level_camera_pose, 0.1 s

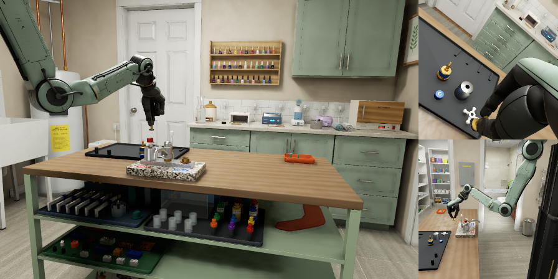R -251 129 1185, 0 100 2, 22 -2 97, 0, tips 19 43 148, 22 66 150, 8 54 76, -13 52 68. Base. Camera 1143, 0 17 99, 100 -2 0
R437532546500600502522498597000t500500500i500500500m500500500r500500500 B500500500

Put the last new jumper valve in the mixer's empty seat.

R447527538500600501522499597000t501509497i502490497
